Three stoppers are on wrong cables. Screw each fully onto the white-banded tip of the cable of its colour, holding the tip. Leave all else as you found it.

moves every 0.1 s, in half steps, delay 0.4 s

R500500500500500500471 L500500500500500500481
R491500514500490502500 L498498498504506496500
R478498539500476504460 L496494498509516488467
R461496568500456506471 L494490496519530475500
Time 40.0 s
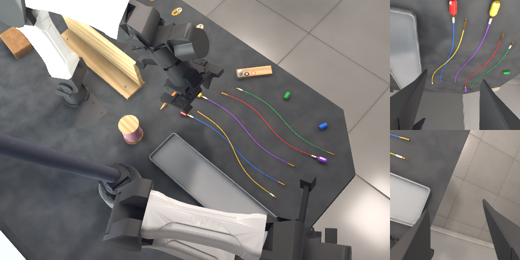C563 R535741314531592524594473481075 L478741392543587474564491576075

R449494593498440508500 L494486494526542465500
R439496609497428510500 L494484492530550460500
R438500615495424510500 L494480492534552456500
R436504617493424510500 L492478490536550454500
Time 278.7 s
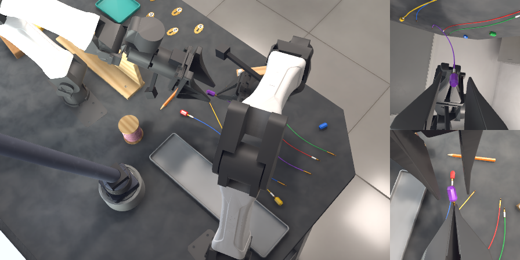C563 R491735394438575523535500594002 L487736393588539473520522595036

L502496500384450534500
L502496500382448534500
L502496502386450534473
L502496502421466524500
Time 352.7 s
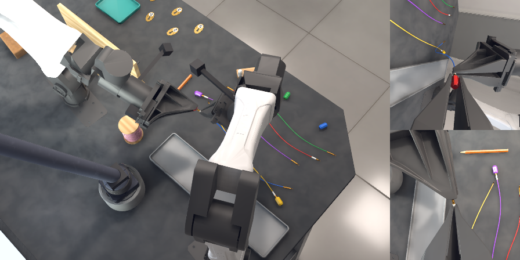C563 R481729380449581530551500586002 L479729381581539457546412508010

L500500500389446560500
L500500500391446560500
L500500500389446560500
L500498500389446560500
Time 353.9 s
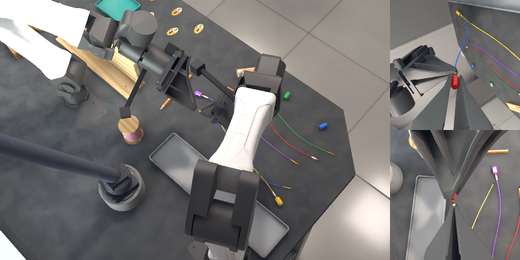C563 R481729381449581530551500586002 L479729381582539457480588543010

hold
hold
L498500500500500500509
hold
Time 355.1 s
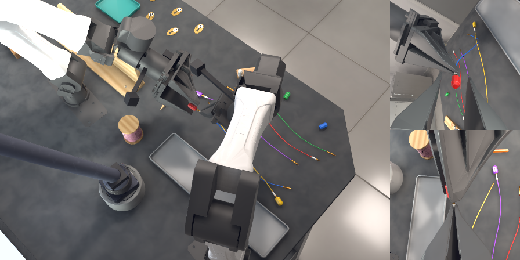C563 R481729380449581530551500586002 L479728381582538457459591504036

L500502502613554442500
L500502502611552442500
L500502502611552442500
L500500502611552442500
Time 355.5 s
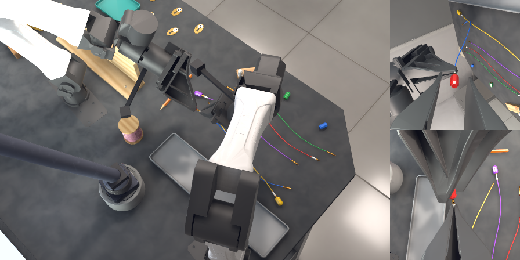C563 R481729380449581530551500586002 L478729381582539457505569572036

L500500502611552442500
L500502502611554442500
L500500504611554440500
L502496502609552440500
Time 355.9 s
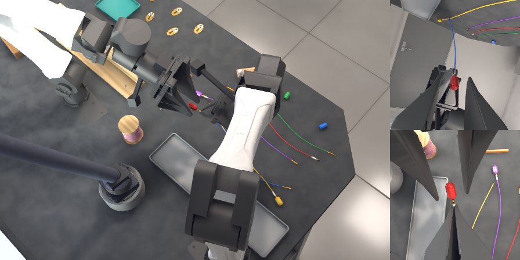C563 R481729380449581530551500586002 L478729381581539457548496588036

L502496502611552440500
L502496502609552440500
L502496500609552440473
L502496500582540456500
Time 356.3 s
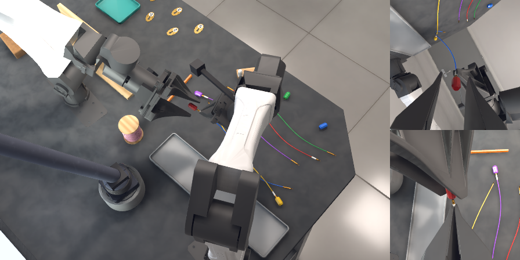C563 R481729380449581530551500586002 L478730381581539457556427538036

L500496500543520476500
hold
L500500502
L500502502473486515500
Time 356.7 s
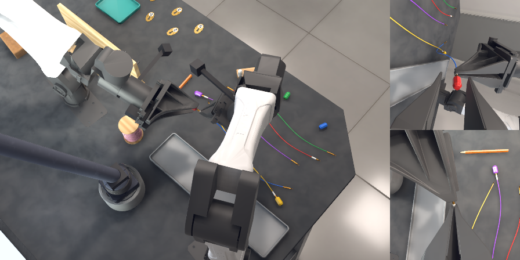C563 R481729380449581530551500586002 L478730381581539457524410462024

L500502502434468535497
L500502502403452553500
L500502502393446557500
L498500502389444560500
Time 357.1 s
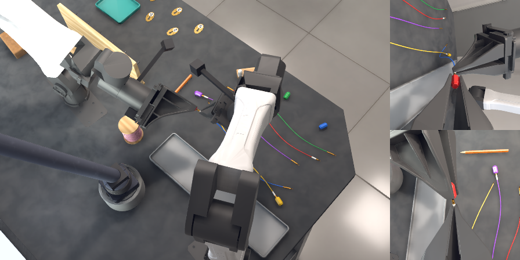C563 R481729380449581530551500586002 L478729381581539456518412456010

L498500500389446560500
L498502500389446560500
L498502500391446560500
L498500500391446560500
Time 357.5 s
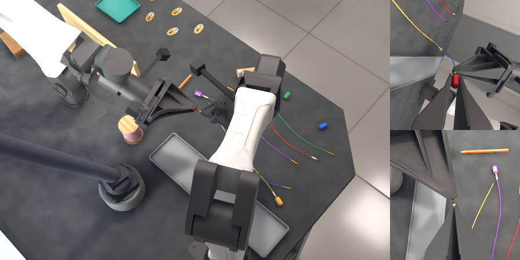C563 R481729380449581530551500586002 L479729381581539457550415518010

L498500500389446560500
L498502500389446560500
L498500502389448560500
L498500502389448560500
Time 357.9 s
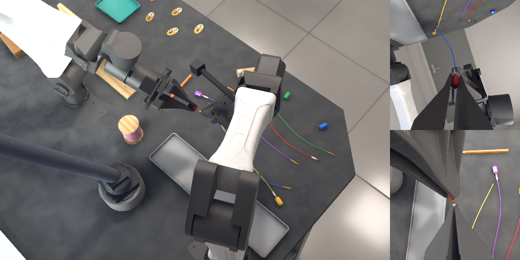C563 R481729380449581530551500586002 L478729381582538457552484584010

L500500502391448560500
L500500502389446560500
L500498502389446560500
L500498502389446558500
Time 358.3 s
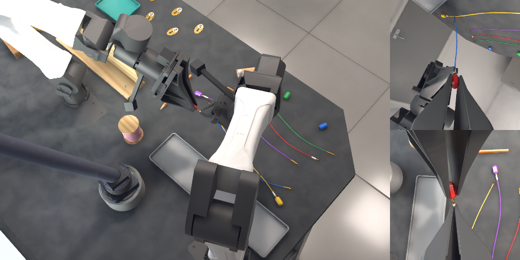C563 R481729380449581530551500586002 L478729381581538457519553583010

L502498502391448558500
L498496504416462542500
L490492506457480522500
L490490504
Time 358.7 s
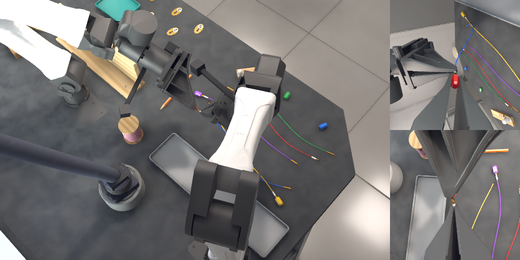C563 R481729380449581530551500586002 L478729381581539457469592525010

hold
L496502500498500502500
hold
hold
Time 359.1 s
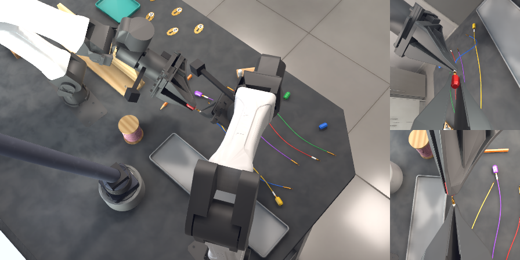C563 R481729380449581530551500586002 L477728382582539457448582475010

L488498507
L473490515
L453480524
L437472531
L440472539500498500500
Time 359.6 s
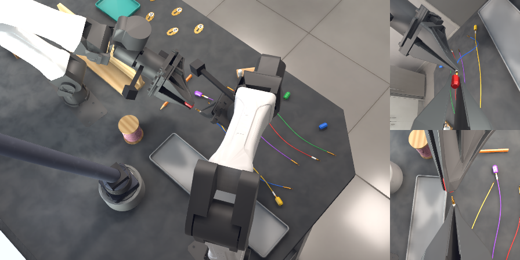C563 R481729380449581530551500586002 L477727382582539457448582475010

L452474548500496500500
R494516502498498496500 L483480563500490498500
R486534509494494490500 L514486575500486496500
R475560525489492483500 L538492582502484494500
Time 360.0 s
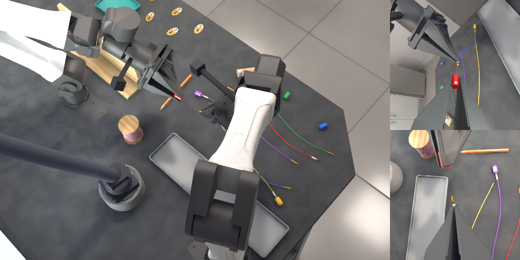C563 R481729380449581530551500586002 L468723387582539457448581474010

R466578542485490475500 L550496586502484492500
R465588556482488469500 L550498576502488492500
R465592564482488465500 L541496562502492494500
R469588558486490469500 L526496539500496496500
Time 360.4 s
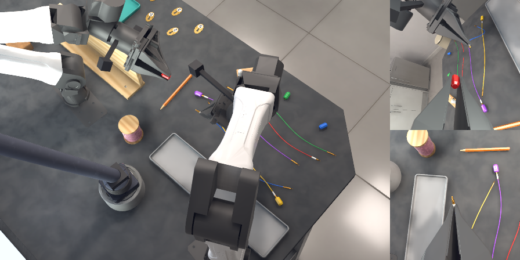C563 R479733381452583527549500587002 L467720399585537464451582470010

R476580549491492472500 L513496519
R484568533493496480500
R491556518497498488500
R496542508
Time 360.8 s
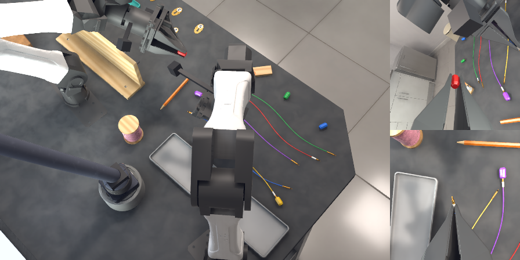C563 R472751393469594513541501591002 L476720413589535471457584467010

R500532504500500498511
R502520502
hold
hold
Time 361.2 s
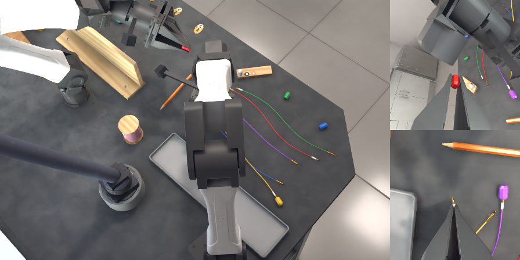C563 R470761397477597510539500592002 L476720414589535471457584466010

hold
hold
R502488500
R502470500
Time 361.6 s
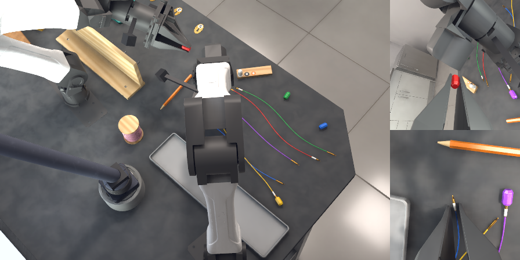C563 R470764397477597510539500592013 L476720414589535471457584466010

R508448498502494498500
R516438493504484494505
R533446486507466490500
R549460480509448484500
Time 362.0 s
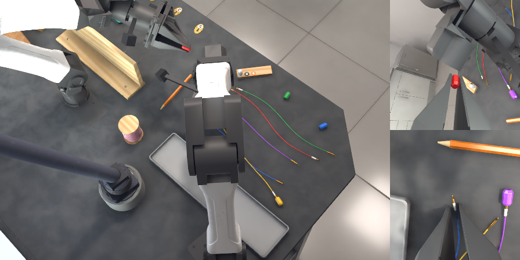C563 R470762397477597509539500592013 L476720414589535471457584466010

R561472477509434482500
R567478475509426480500
R569484473509424482500
R569488471505424482500
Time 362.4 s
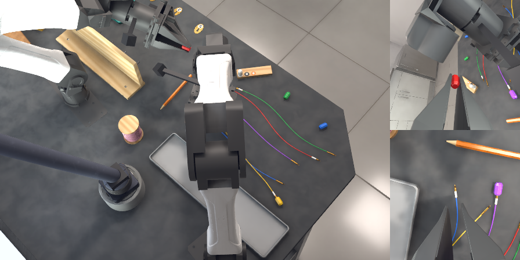C563 R475752395481598509521495598018 L476720414589535471457584466010

R567490471503422482500
R567494471501422482500
R567496471499420484500
R565498473497420484500
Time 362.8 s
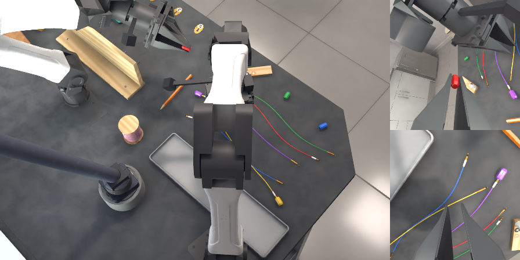C563 R486749391488599508477489597018 L476720414589535471457584466010

R565500473497422486500
R565504471495422486500
R565506471493420486500
R563508471489420489500
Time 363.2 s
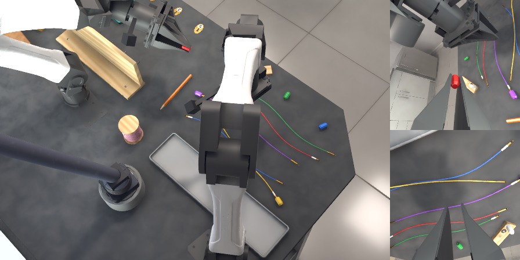C563 R498748385496600505432494573018 L476720414589535471457584466010

R561510471488420491500
R561514471488422491500
R561516471488422491500
R563516473488422491500
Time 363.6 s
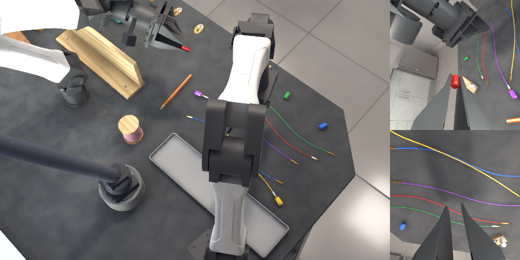C563 R510748380503600502405503530018 L476720414589535471457584466010

R563516475486422493500
R565518475484422495500
R567520475480422495500
R565522475480426497500
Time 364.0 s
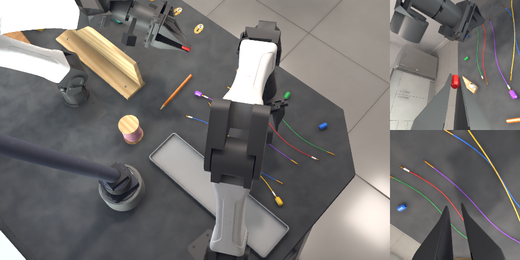C563 R521751375509600497403508479018 L476720414589535471457584466010

R555518479482436497500
R541512484488452499500
R526506491492472498500
R512502495
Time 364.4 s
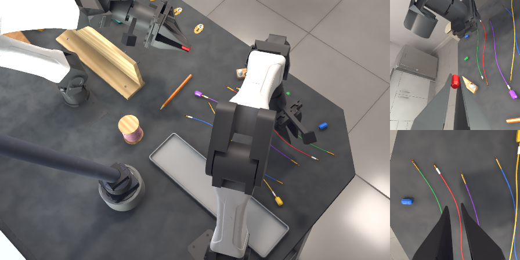C563 R533755370515598491426505433018 L476720414589535471457584466010

hold
hold
R508508496500502498500
R513518489500506498497
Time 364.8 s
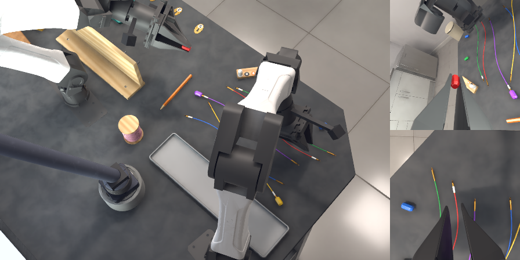C563 R540757367519598488447500415018 L476720414589535471457584466010

R517530487500508498500
R519534485500510500500
R515532489
R508524494
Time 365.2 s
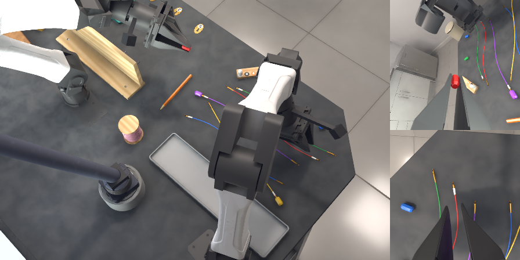C563 R540758366519597488447500415018 L476720414589535471457584466010

R502516498
hold
hold
hold
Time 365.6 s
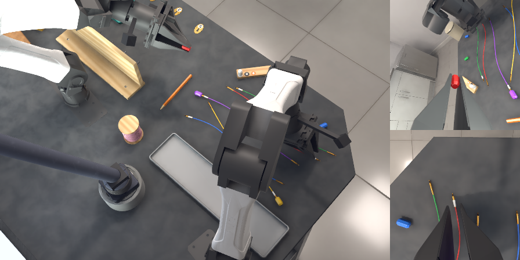C563 R543764364518597487443500418015 L476720414589535471457584466010

R502502502
R504506502
R504514502
R502522502
R500518500
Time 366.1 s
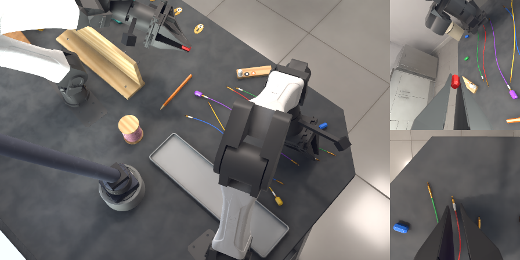C563 R543765364518597487443499418015 L476720414589535471457584466010

hold
hold
R500508500500500500485
R500510500
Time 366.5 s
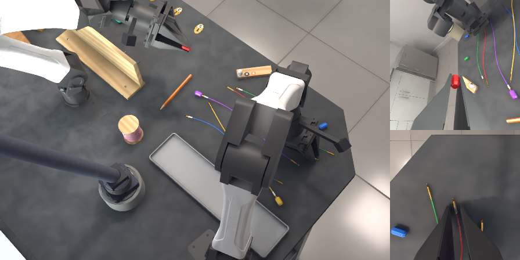C563 R544767364519597487442500418015 L476720414589535471457584466010

hold
hold
hold
R494496496
R492482496500502506500
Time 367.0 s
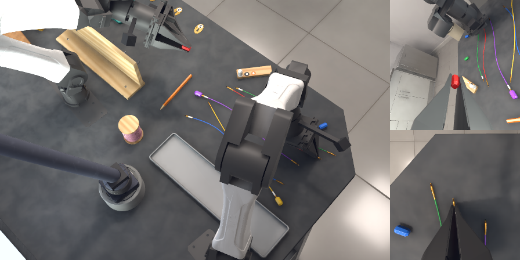C563 R544767365520597487443502418002 L476720414589535471457584466010

R490462502502510506500
R486446509504520506500
R483442513508536508500
R477446515510550509500
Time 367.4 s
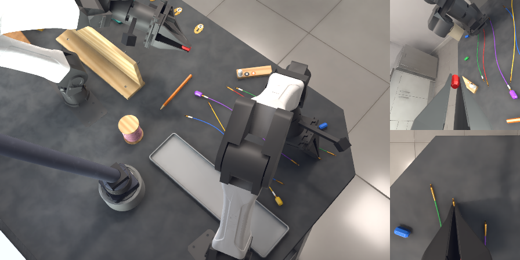C563 R544767364520597487443500418002 L476720414589535471457584466010

R471450519511562511500
R467454520511568513500
R467456520509570516500
R467458520509572516500
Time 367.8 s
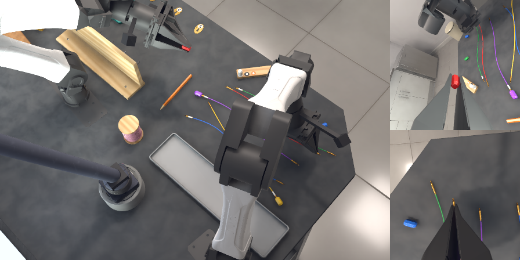C563 R541756367513599488427501431002 L476720414589535471457584466010

R467460522507572516500
R467464522507572516500
R469468520507572516500
R471470519509572516500
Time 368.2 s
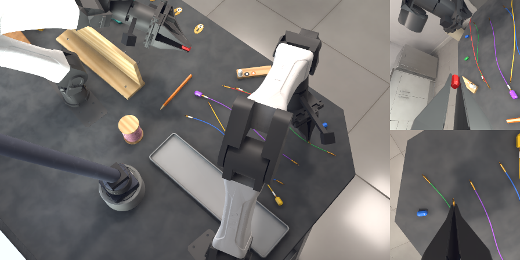C563 R536749370501600491407498464002 L476720414589535471457584466010

R473474521507572516500
R473476521507572518500
R471480521503570520500
R471482521499570522500
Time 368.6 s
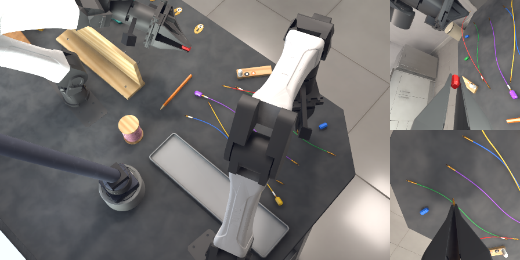C563 R531742374489599499401489509002 L476720414589535471457584466010

R471484521495568524500
R473484521491568528500 L502498498
R471488519488564531500 L510502492
R471494519484564531500 L519508483
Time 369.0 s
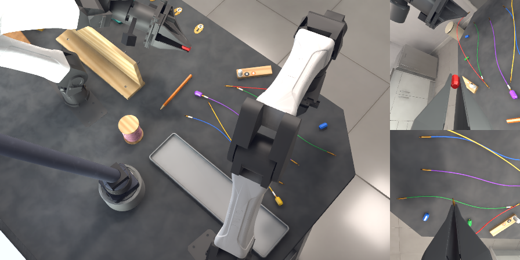C563 R525738378479597510420477556002 L476720414589535471457584466010

R469498520480562531500 L533518470502500498500
R471502519478562533500 L544526462
R471504517476560533500 L550532457
R471504519472560535500 L554534453
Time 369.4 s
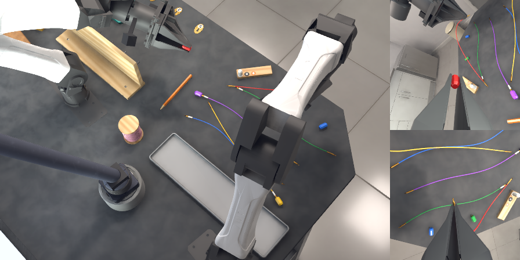C563 R521736382468594515451471582002 L477720413589534471457584467010

R471506521472558535500 L552532453
R471506521474556533500 L550532453
R475508519479548527500 L550532453
R483504515485538521500 L550530455
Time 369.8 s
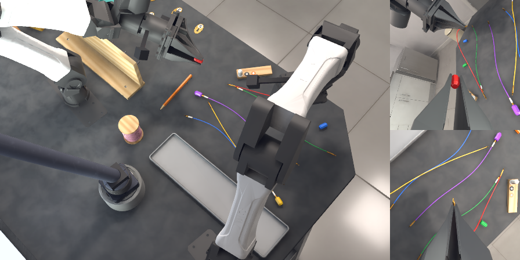C563 R514736385454587516498481598002 L486726405589534471457585468010

R490502508491522512500 L544524462
L535518470
L521508483
L510502492
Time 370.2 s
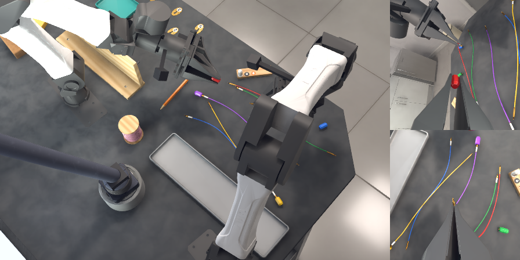C563 R510738388445581519528496596002 L494731397589534471457584468010

hold
hold
hold
hold
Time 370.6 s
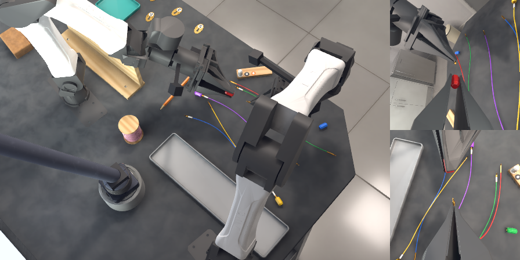C563 R509738389443580520534500594002 L500735392589534471457584468010

hold
hold
hold
hold
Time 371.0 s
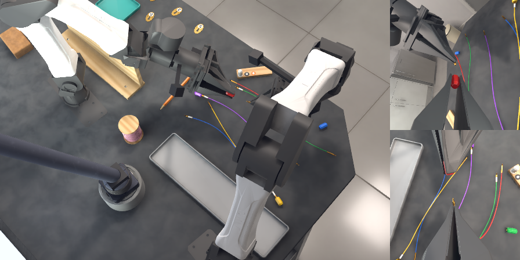C563 R509738389443580520534500594002 L500735392589534471457584468010

hold
hold
hold
hold
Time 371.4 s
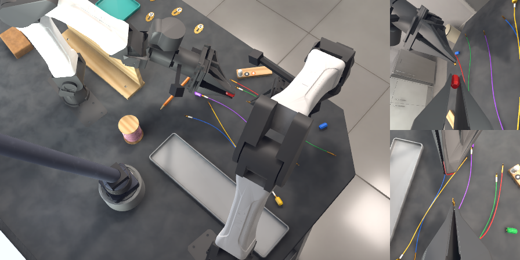C563 R509738389443580520534500594002 L500735392589534471457584468010

hold
hold
hold
L512500497
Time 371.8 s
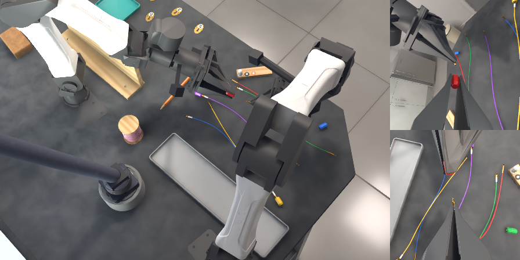C563 R509738389443580520534500594002 L500735392589534471457584468010

L520502493500498500500
L526504491
L525504489
L518502491
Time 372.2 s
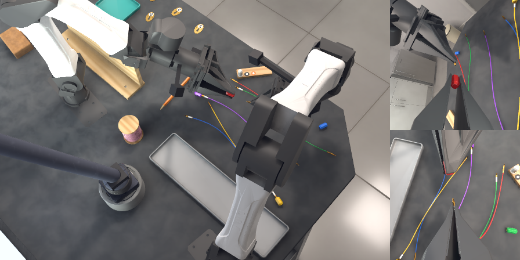C563 R509738389443580520534500594002 L500735391589534471457584468010

hold
hold
L504496502
hold
